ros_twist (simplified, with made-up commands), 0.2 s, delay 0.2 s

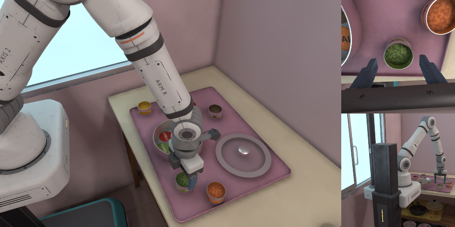R 491 -169 70, -1 0 -100, 17 -98 0, 72. Base. Camera 340 -521 680, 22 70 -68, 95 -32 -2

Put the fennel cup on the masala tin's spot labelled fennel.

twist: {linear: {x: 0.000, y: -0.001, z: -0.035}, angular: {x: 0.00, y: 0.00, z: 0.00}}
gripper: {position: 0.072}
cmd_vel: {linear: {x: 0.000, y: 0.000}, angular: {z: 0.00}}
